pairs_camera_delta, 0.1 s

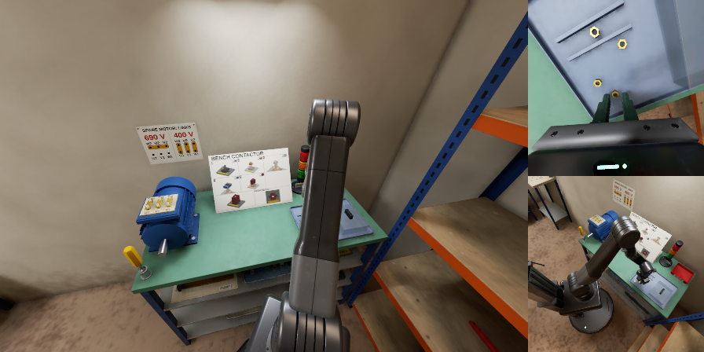R 245 247 853, 0 81 59, 99 8 -11, 21. Base. Camera 739, 0 -81 -59

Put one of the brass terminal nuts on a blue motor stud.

position x=-1 y=+2 z=+1 rotation rx=+0.0 ry=-0.4 rz=-0.3 | base forward=+0 left=+0 turn_left=+0.0
